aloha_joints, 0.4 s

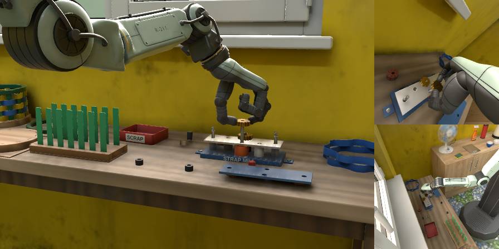R joints 31 20 79 -26 -70 45, 579 -384 82, 1 -2 -100, 29 -96 2, 13, tips 23 34 128, 23 79 130, 8 54 75, -14 51 68. Torso joints 698. Camera -351 -340 304, 97 9 -23, 9 -100 0
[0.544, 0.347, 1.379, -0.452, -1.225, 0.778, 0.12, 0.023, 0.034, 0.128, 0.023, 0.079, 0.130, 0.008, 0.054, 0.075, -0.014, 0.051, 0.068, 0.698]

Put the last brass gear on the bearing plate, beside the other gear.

[0.543, 0.347, 1.361, -0.455, -1.209, 0.787, 0.00, 0.024, 0.051, 0.121, 0.026, 0.060, 0.122, 0.008, 0.053, 0.076, -0.013, 0.050, 0.068, 0.698]
